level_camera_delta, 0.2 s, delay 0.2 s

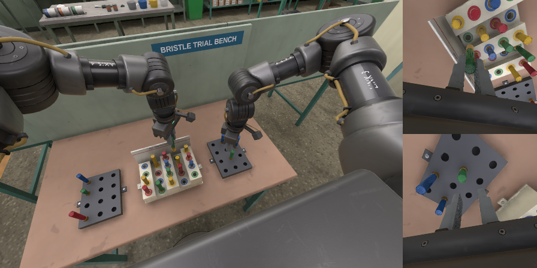R 119 556 377, -1 100 0, -38 0 -93, 27. L -117 497 366, 0 100 -1, -34 -1 -94, 15. Base. Camera 689, 0 79 62, 100 0 0

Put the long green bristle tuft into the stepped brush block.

R520526504500500499500 L504562503501500500485 B500500500
